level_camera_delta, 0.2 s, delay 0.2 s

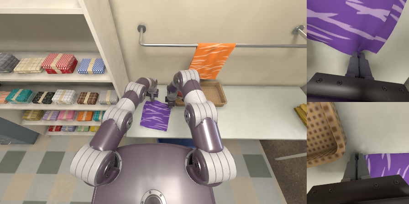R 138 855 503, 6 100 -1, -10 0 -99, 7. L -9 855 576, 1 100 9, -99 0 14, 6. Base. Head 0 57. Camera 880, 0 84 54, 100 0 0

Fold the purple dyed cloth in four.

R499490497500500500499 L499490497500500500499 B500500500
